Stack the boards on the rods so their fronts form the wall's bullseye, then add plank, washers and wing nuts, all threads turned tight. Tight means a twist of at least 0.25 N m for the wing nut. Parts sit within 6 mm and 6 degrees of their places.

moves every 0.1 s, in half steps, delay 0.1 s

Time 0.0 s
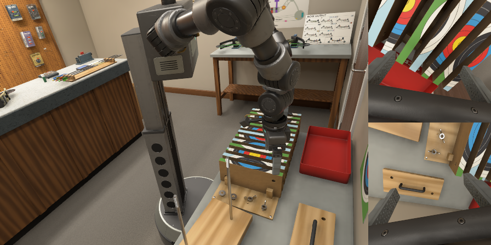C530 R553629394500600500513500599110e524507375 L600645500500600500513500599110e580530540

hold
E510490
E536467
E569437
E597412
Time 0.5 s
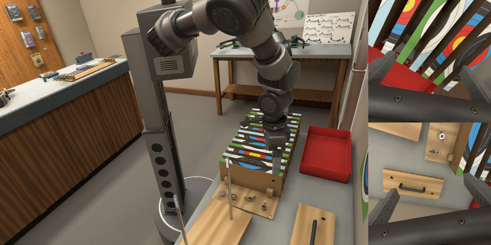C530 R553629395500600500513500599110e524507375 L600645500500600500513500599110e580530540

E607403
E595414
E564442
hold
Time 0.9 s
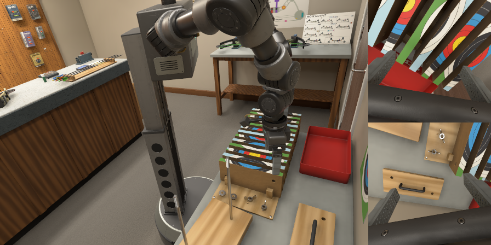C530 R553629395500600500513500599110e524507375 L600645500500600500513500599110e580530540

hold
hold
hold
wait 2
L508490525501494504500
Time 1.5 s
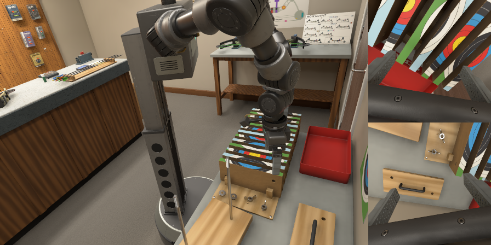C530 R553629395500600500513500599110e524507375 L600645500500600500513500599110e580530540

L516478550502488510500
L524462581502480516500
L523454599502474521500
L520444608503470523500
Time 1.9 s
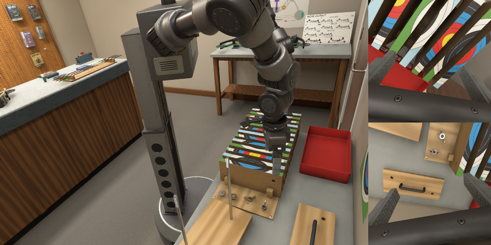C530 R553629394500600500513500599110e524507375 L602641508494600501505499600110e583526547

L514436609502470525500
L504428606498470527500
L496426603496468527500
L491420601492468529500
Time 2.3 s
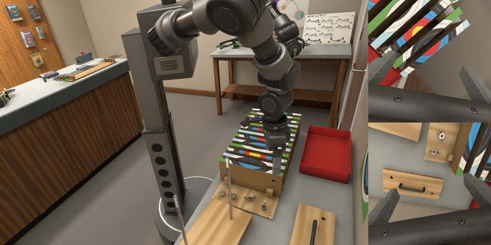C530 R553629394500600500513500599110e524507375 L606629530478597498485498599110e588517567

L483416597490468530500
L477418587488472529500
L473424573487474527500
L476438553489480522500
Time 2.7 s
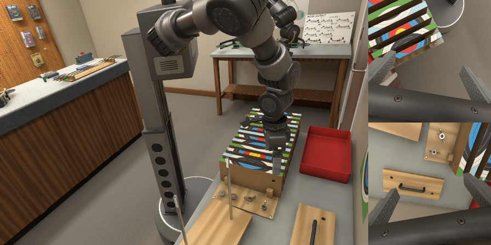C530 R553629395500600500513500599110e524507375 L603613549461591486464499593110e587508592

L482454535492486516500
L490476517496494510500
hold
R500500500
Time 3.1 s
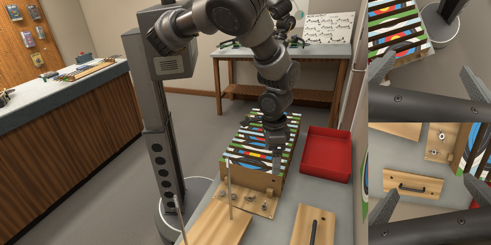C530 R553628395500600500513500599110e524507375 L599603558453585475454501589110e583504605

hold
hold
B500500502
B500500506
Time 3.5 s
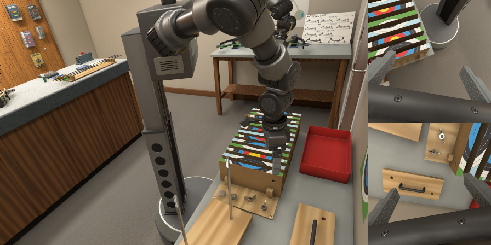C530 R553629395500600500513500599110e524507375 L599603558453585476454500589110e583504604

B500500514
B500500522
L500500504 B500500530
R501498504 B500500536
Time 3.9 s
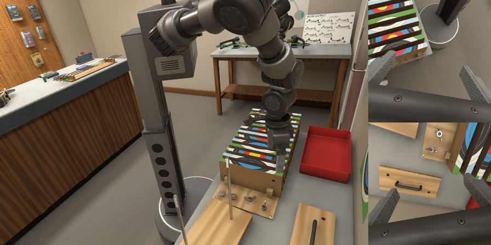C530 R558629398500600500508500600110e532507378 L597603563454585474450500587110e579504611

B500500543
B500500550
R501500502 B500500555
B500500561
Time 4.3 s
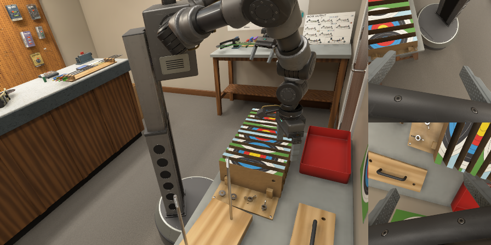C530 R573628411500600500495500600110e552507388 L591603580458585468440500580110e565504625

B500500566
L498500502 B500500572
R500498502 B500500576
B500500579
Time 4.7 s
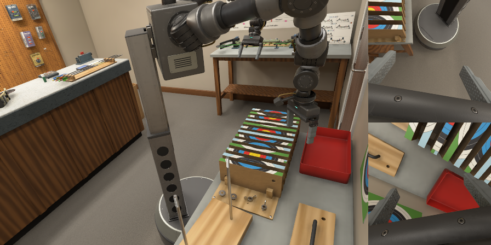C530 R593629433500600500476500597110e577507408 L577603602465585460425500567110e542504642

B500500583
B500500585
B500500586
L498500502 B500500588
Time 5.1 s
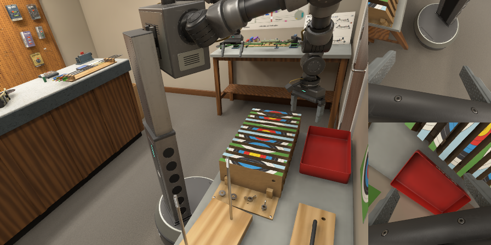C530 R610629466500600500453500588110e601507437 L554603626475585453412500547110e511504656

B500500588
B500500590
R499500502 B500500587
B500500588
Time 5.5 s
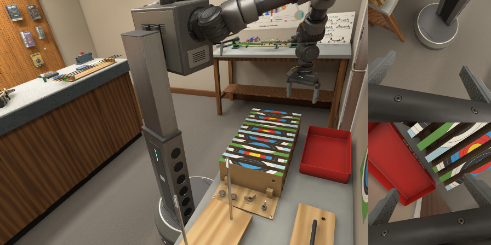C530 R620628503500600500433500574110e618507473 L525603644488585448403500523110e475504662

B500500584
B500500582
B500500579
B500500575
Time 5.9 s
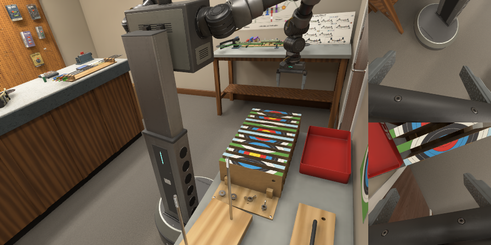C530 R620629535500600500419500558110e624507501 L498603653499585447400500502110e449504661

R500498497 B500500570
L501498499 B500500564
R500500497 B500500559
B500500553
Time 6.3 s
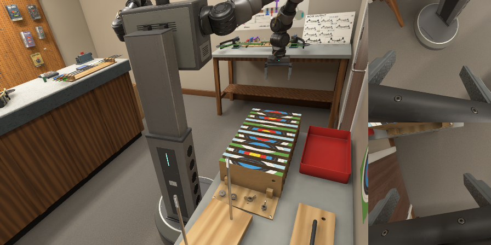C530 R614628565500600500408500540110e625507532 L470603656510585447402500481110e421504654

L502500499 B500500547
B500500541
R501500497 B500500533
B500500525
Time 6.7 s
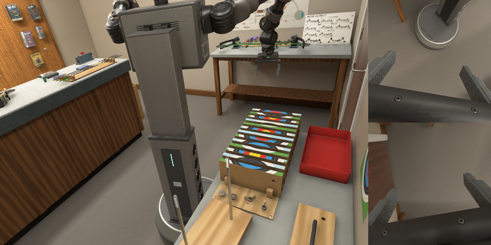C530 R606629585500600500404500527110e622507554 L452603654517585450405500468110e403504646

B500500518
B500500511
R502500499 L504500500 B501500504
L503500501 B507500501
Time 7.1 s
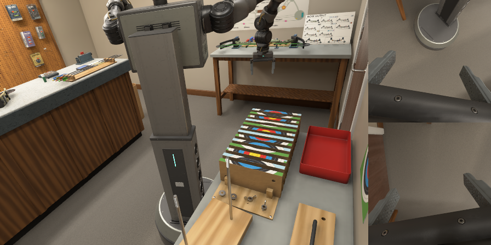C530 R602629593500600500402500521110e620507563 L444603653520585451407500462110e396504642

R502500499 B518500500
B530500499
B540500499
B549500499
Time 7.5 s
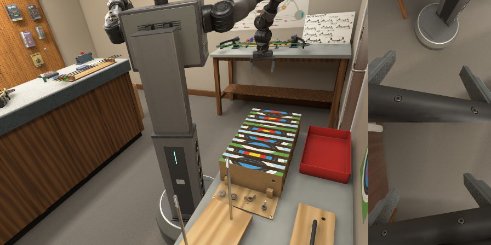C530 R604628598500600501402500521110e621507569 L445602658520585451407500462110e398504648

B557500500
B563500499
B566500500
B566500499
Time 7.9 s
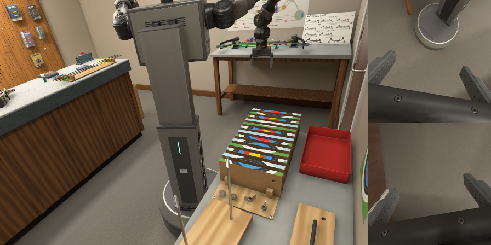C530 R609628621500600500402500521110e626507591 L450603682520585451407500462110e403504670

B566500500
B564500500
B558500500
B550500499
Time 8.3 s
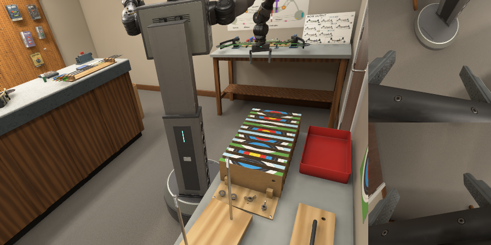C530 R616629651500600500402500521110e633507623 L457603712520585450407500462110e410504703

B542500499
B532500500
B520500500
B509500500
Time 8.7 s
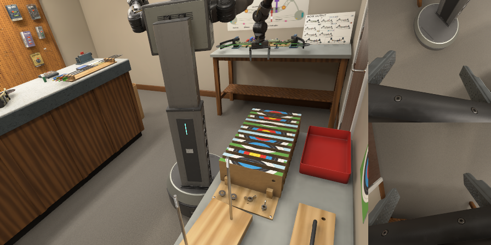C530 R619629667500600500402500521110e636507637 L461603728520584450407500463110e413504716

B502500497
B499500492
B499500485
B500500479
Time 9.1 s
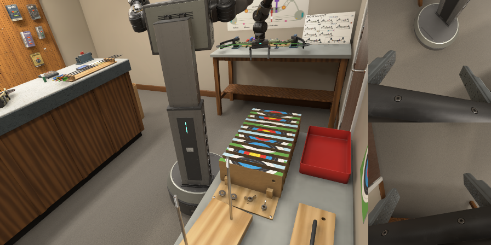C530 R620628665500600500403500523110e637507634 L462603728519585450407500464110e416504718

B500500473
R503502501 L504500503 B500500467
B500500461
R500498496 B500500456
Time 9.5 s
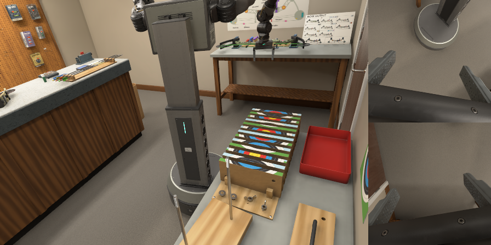C530 R625629656500600500404500529110e639507625 L472603730516584449405500470110e423504722

B500500451
L502500499 B500500446
R502500499 B500500441
B500500436
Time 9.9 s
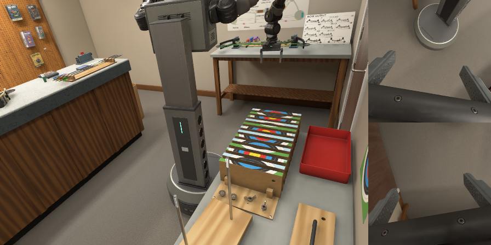C530 R632628633500600500410500544110e642507596 L494603730508585447401500486110e448504732

R500500497 B500500432
B500500427
B500500425
L501500498 B500500422
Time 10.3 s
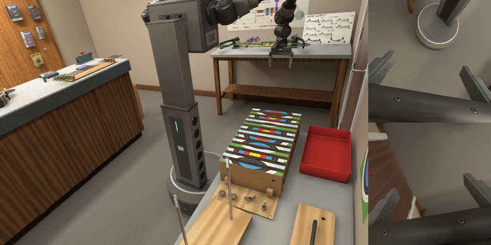C530 R637628603500600500421500561110e639507564 L520603726497585447400500506110e476504737

B500500419
B500500416
B500500413
R499500497 B500500411
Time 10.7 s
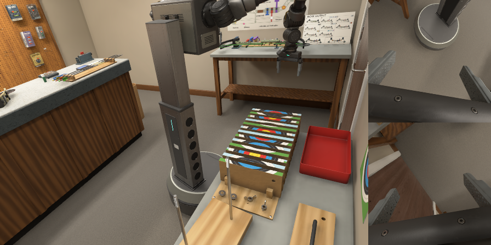C530 R634629567500600500437500578110e627507528 L550603714485584449404500529110e510504735

B500500411
B500500411
B500500409
B500500409
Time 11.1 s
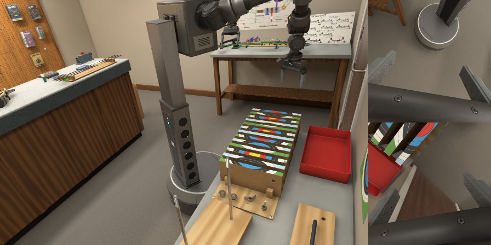C530 R622629530500600500459500591110e605507494 L578603694472585455415500553110e545504724

B500500410
B500500412
B500500413
B500500414
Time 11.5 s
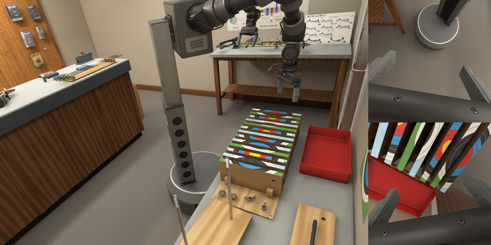C530 R601629497500600500484500599110e575507467 L601603667461585463431500573110e576504705

B500500416
B500500418
B500500423
B500500426
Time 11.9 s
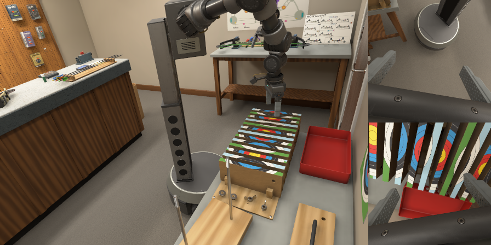C530 R577629475500600500506500600110e550507453 L613603641454585472448500586110e594504687

B500500429
R501498502 B500500432
B500500438
B500500442
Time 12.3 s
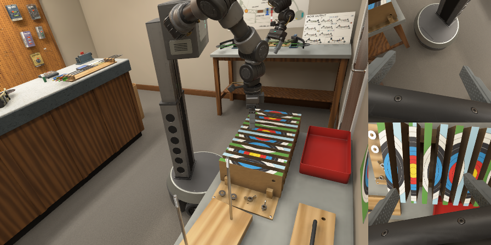C530 R547629458500600500528500596110e513507442 L620603611449585484469500595110e613504657

L499500503 B500500446
B500500451
R501500502 B500500457
B500500463
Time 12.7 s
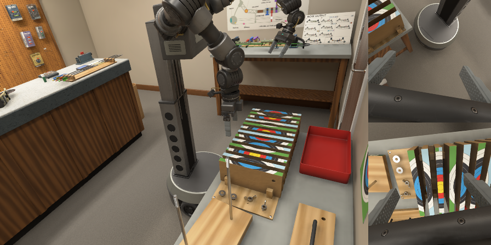C530 R526629450500600500542500591110e491507440 L621603591447585491484500599110e621504638

B500500468
B500500475
R501498501 L500500503 B500500481
B500500487
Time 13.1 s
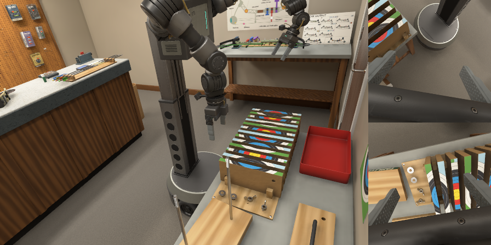C530 R513629447500600500550500587110e479507440 L620603579447585496492500600110e624504628

R503498503 L501500504 B500500493
hold
R501500501
hold
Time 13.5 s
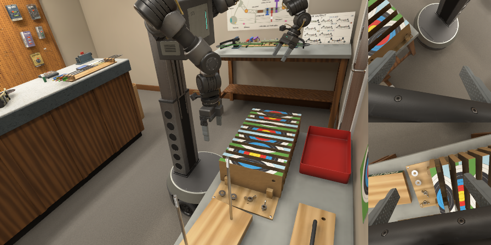C530 R511628447500600500552500586110e477507440 L619603577447585497494500600110e624504626

hold
hold
hold
R500496497
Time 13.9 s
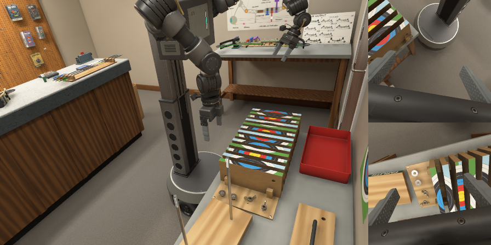C530 R511629447500600500552500586110e477507440 L619603577447585497494500600110e624504626

R501492493499498499500
R501488487496496499500
R501484482494496497500
R501478476493494499500
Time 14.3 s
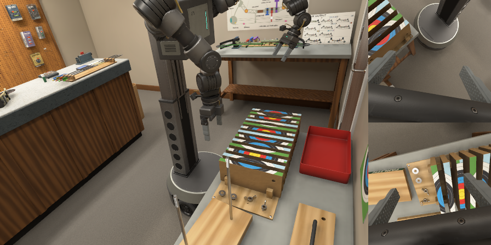C530 R512626444501600498550501587110e476505440 L619603577447585497494500600110e624504626

R501472470493492499500
R502466466490492499500e492472509
R502460460489490497500e487468510
R502454458487488496500e483464512
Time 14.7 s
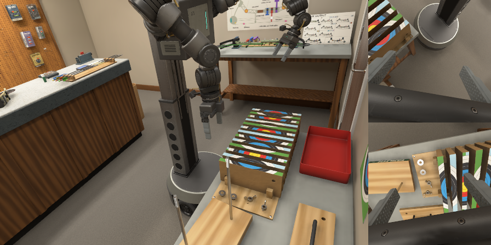C530 R512620438503600492545506589110e473500442 L619603577447585497494500600110e624504626

R501450453486488497500
R497444449486488497500
R494440446483488497500
R492432445483486497500
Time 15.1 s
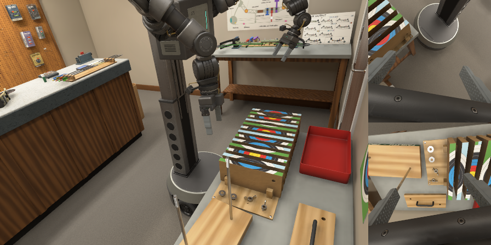C530 R512610429506599484538513592110e469495444 L619603577447585497494500600110e624504626

R489428445482486499500
R485424444482486499500e461456526
R479422444479486499500
R477416444479486499500
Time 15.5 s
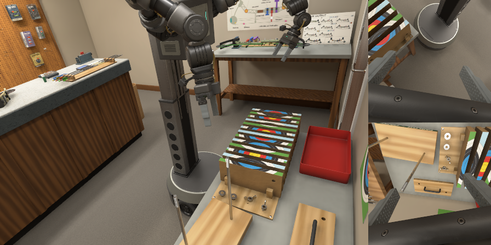C530 R508594416510595470528526593110e458485449 L619603577447585497494500600110e624504626

R471414447479488499500
R464414448480488500500
R458414451479488502500
R454414455479488502500
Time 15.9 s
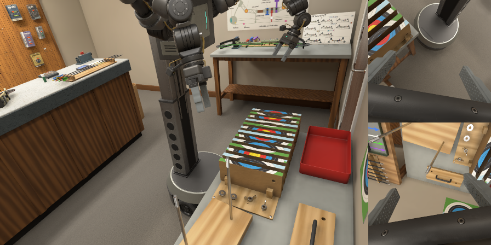C530 R502576406513590458519539590110e446478456 L619603577447585497494500600110e624504626

R449416458479488502500e428484536
R443418461480488503500e423492536
R440424467480490503500e423500536
R433428471482490504500e424502541
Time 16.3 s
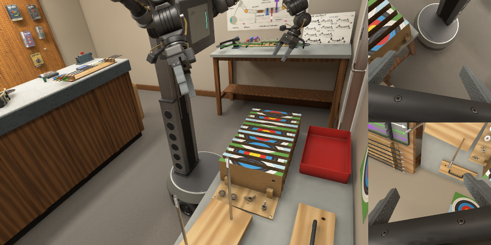C530 R492562399516584449512550586110e435476461 L620603577447585497494500600110e624504626

R432434475483490503500e424508541
R430438480483490503500e424514541
R431448485486490503500e426522539
R428454488486490503500e427532538
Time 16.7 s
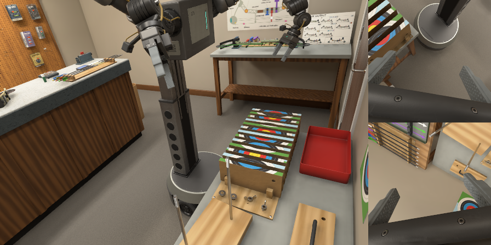C530 R478549394519578440505560580110e419478469 L619603577447585497494500600110e624504626

R431462491486492503500e428538536
R432472495489492503500e434544533
R435480498489490503500e438548532
R439488499490488502500e440556530
